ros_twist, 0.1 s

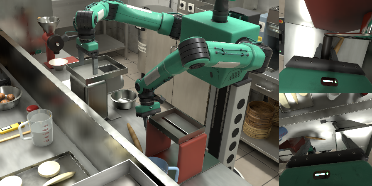R 671 -169 364, 0 0 -100, 0 -100 0, 110. L 474 40 77, 7 35 -93, 100 0 8, 24. Camera 1297 1030 967, -53 -70 -48, -81 59 3

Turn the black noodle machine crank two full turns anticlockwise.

right_twist: {linear: {x: 0.013, y: 0.004, z: -0.003}, angular: {x: 0.00, y: 0.00, z: 0.00}}
right_gripper: {position: 0.110}
left_twist: {linear: {x: 0.203, y: 0.005, z: 0.029}, angular: {x: 0.00, y: 0.00, z: 0.00}}
left_gripper: {position: 0.000}
